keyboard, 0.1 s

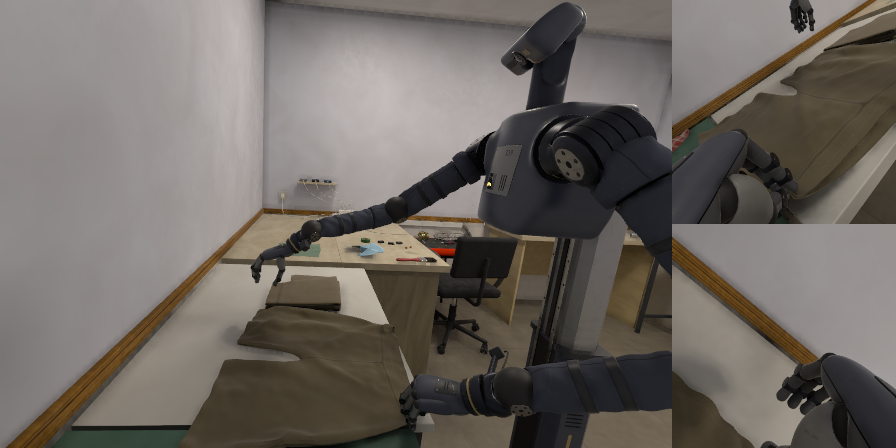R -206 400 970, -21 98 -2, -97 -21 -11, 42, tips 15 18 124, 21 75 125, 4 76 125, -13 76 122, -28 78 109. L 200 508 565, -21 93 30, 89 30 -33, 0, tips 11 -51 120, 21 -55 126, 4 -59 128, -13 -47 122, -28 -49 109. Base. Camera 532, 1 20 98, 100 -6 0

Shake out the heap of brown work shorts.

R> d2 w6 x1 L> a1 w3 B 0 0 0.6
